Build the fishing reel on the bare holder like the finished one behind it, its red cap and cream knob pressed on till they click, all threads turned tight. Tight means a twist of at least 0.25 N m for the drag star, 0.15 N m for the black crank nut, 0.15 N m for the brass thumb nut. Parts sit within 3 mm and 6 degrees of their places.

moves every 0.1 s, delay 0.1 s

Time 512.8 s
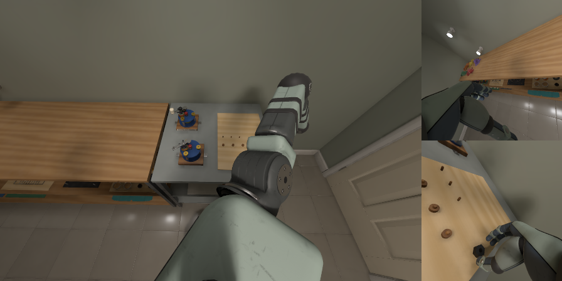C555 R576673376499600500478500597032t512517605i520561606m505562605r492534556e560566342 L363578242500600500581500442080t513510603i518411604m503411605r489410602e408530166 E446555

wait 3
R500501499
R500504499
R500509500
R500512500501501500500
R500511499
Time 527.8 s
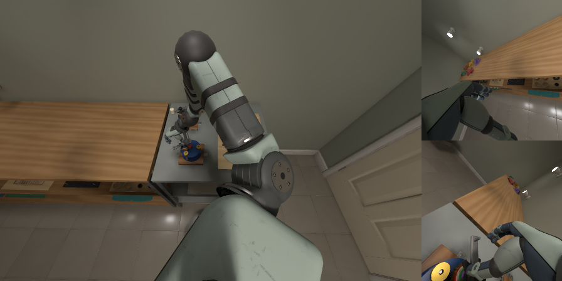C555 R451649353500600500401500515056t522500604i520569605m506569605r492534556e490538333 L363578242500600500582500442080t513510603i518411604m503411605r489410602e408530167 E446555

R515500513t491510500
R520501506t487503500
R520501495t487495501
R518502488t486488501
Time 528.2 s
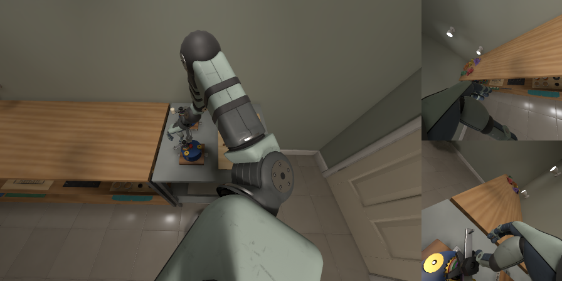C555 R455648356499600501401499515032t520524602i520569605m506569605r492534556e494538334 L364578242500600500581500442080t513510603i518411604m503411605r489410602e409530167 E446555

R514502489t489479502
Rt492472503
Rt496465504
Rt500460503
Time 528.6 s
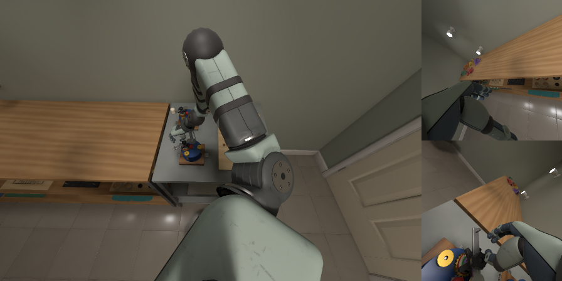C555 R458649353498600501401498514022t507533599i520569605m506569605r492534556e496537334 L364578242500600500581500442080t513510603i518411604m503411605r489410602e410530166 E446555

Rt506460501
R496501501t510481499
R478499509t507507501
R470499513t504516502
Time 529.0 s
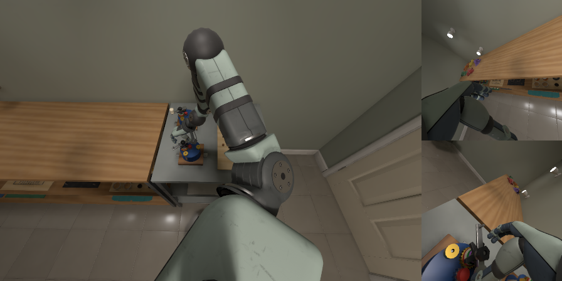C555 R458649353499600501401499514063t508493602i520569605m506569605r492534556e493538334 L364578242499600500581501442080t513510603i518411604m503411605r489410602e408530166 E446555

R480500508t502515501
R491497501t504516501
R501493498t504510500
R503489499t501503500
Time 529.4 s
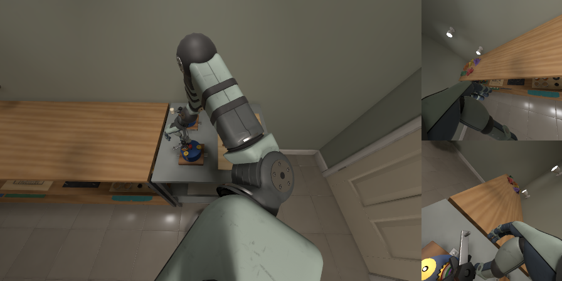C555 R451649356500600500401499514048t512508604i520569605m506569605r492534556e491539333 L364578242500600500581500442080t513510603i518411604m503411605r489410602e409530166 E446555

R502487499t500499500
R504490498
R511494495
R518498492
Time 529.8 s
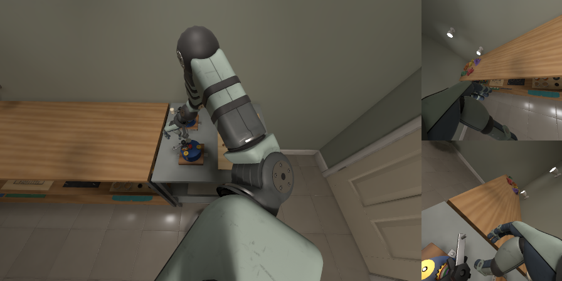C555 R451645356499600501401499514045t513511604i520569605m506569605r492534556e492536332 L364578242500600500581500442080t513510603i518411604m503411605r489410602e408530166 E446555

R522499491
R519499491
R511500495
hold
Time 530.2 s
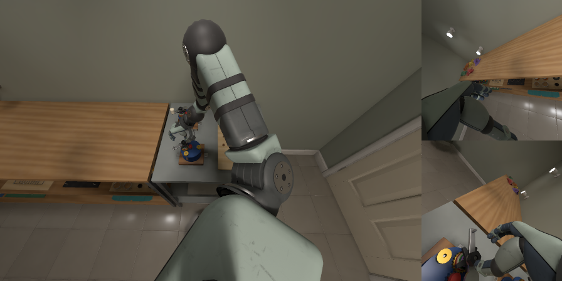C555 R459644353499600501401499515046t513510604i520569605m506569605r492534556e495533332 L364578242500600500581500442080t513510603i518411604m503411605r489410602e409530166 E446555

hold
hold
R501504499
R502508499
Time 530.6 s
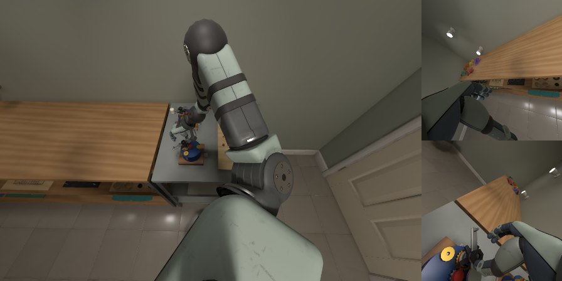C555 R459645353499600501401499514046t513510604i520569605m506569605r492534556e496534332 L364578242500600500581500442080t513510603i518411604m503411605r489410602e409530166 E446555

R501511500
R501510500
R501506499
hold
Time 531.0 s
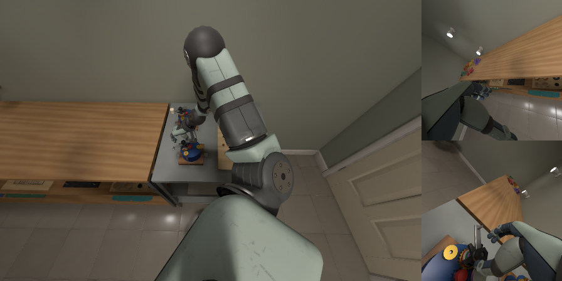C555 R459649353499600501401499514046t513510604i520569605m506569605r492534556e495537334 L364578242500600500581500442080t513510603i518411604m503411605r489410602e408530166 E446555

hold
hold
R494499495
R487499491
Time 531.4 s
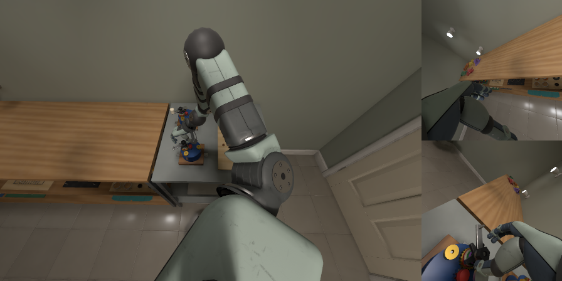C555 R459649353499600501401499515046t513510604i520569605m506569605r492534556e495538335 L364578242500600500581500442080t513510603i518411604m503411605r489410602e409530166 E446555

R483499492
R482499497t501505500
R484499507t501508501
R489499515t498510500
